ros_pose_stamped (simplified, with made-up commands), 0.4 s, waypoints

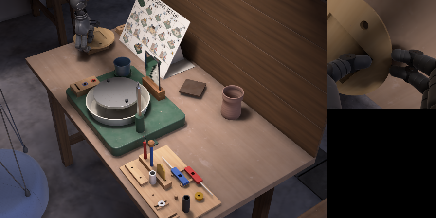R 641 -15 823, 11 9 -99, -74 -66 -14, 31, tips 0 -29 160, 15 25 160, -15 25 160. Base. Camera -138 -1871 2106, 42 63 -65, 83 -56 0
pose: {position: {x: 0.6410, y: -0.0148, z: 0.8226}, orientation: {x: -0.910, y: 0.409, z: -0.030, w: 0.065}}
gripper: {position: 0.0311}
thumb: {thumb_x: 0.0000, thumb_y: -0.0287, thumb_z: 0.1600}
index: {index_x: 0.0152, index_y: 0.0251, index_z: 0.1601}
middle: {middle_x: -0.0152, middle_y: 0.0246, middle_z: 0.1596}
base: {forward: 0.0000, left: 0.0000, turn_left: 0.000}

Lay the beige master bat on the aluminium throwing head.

pose: {position: {x: 0.6205, y: -0.0857, z: 0.8798}, orientation: {x: -0.910, y: 0.410, z: -0.027, w: 0.062}}
gripper: {position: 0.0170}
thumb: {thumb_x: 0.0000, thumb_y: -0.0143, thumb_z: 0.1516}
index: {index_x: 0.0152, index_y: 0.0142, index_z: 0.1553}
middle: {middle_x: -0.0152, middle_y: 0.0165, middle_z: 0.1571}
base: {forward: 0.0000, left: 0.0001, turn_left: 0.000}
